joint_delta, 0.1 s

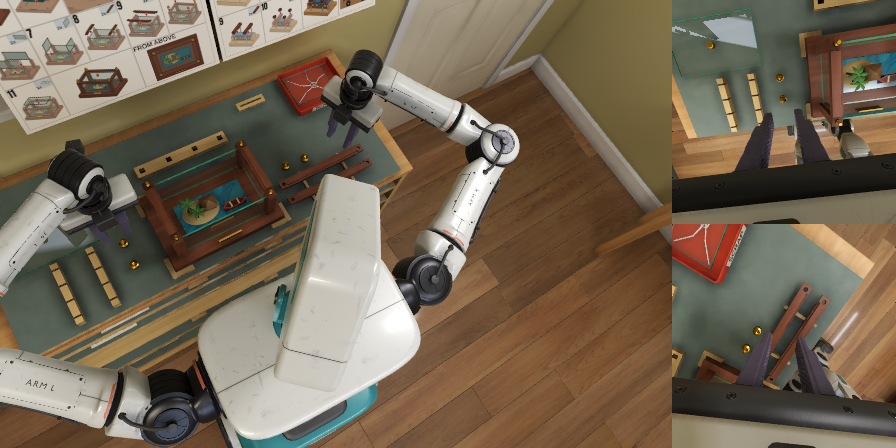R joints 104 60 -94 101 -81 96 104, 456 -316 168, 1 1 -100, -89 -46 -1, 36. L joints 127 49 -112 109 -66 89 60, 414 226 217, 0 0 -100, 8 -100 0, 32. Torso joints 383. Base. Camera -20 146 1237, 24 -30 -92, -45 -87 17

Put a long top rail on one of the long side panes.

R455511479512463451629500 B500500500
